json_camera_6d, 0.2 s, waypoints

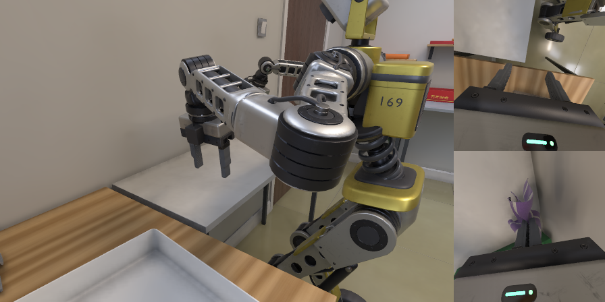R 98 -198 1282, -32 78 54, -75 -56 36, 3. L -34 35 626, 9 87 48, 79 23 -57, 70. Base. Camera 413, 1 -94 -35
{"right": {"position": [0.098, -0.198, 1.282], "rotation": [-0.580, 0.288, -0.762, -0.748, -0.559, 0.358], "gripper": 0.003}, "left": {"position": [-0.034, 0.035, 0.626], "rotation": [0.605, -0.433, 0.669, 0.791, 0.227, -0.568], "gripper": 0.070}, "base": [0.000, 0.000, 0.000]}

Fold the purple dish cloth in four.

{"right": {"position": [0.104, -0.168, 1.290], "rotation": [-0.580, 0.286, -0.762, -0.724, -0.610, 0.322], "gripper": 0.006}, "left": {"position": [-0.034, 0.034, 0.626], "rotation": [0.603, -0.439, 0.666, 0.792, 0.226, -0.568], "gripper": 0.070}, "base": [-0.001, 0.000, 0.000]}
